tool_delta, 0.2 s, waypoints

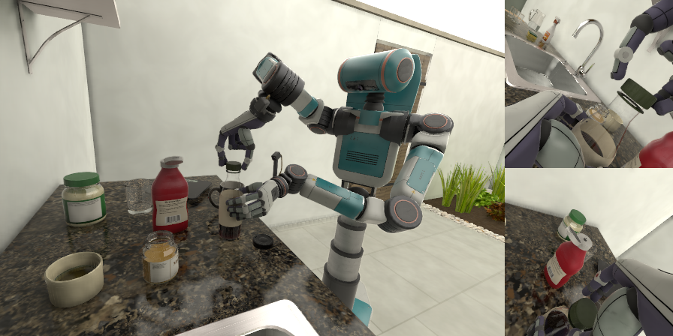R -37 149 583, 0 100 0, -90 0 43, 46, tips 15 17 122, 24 78 123, 7 77 123, -8 31 78, -19 33 70. L -36 250 584, -97 24 -8, -8 0 100, 55, tips 15 -11 123, 22 -81 123, 4 -81 123, -12 -81 120, -28 -78 107. Camera 355, 2 26 96, 100 -7 0

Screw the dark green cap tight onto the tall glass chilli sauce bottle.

R500499500500500448499t500500500i500500500m500501500r500499499l500500501 L500500500500500500485t500467490i499518498m501511498r500507500l500500500
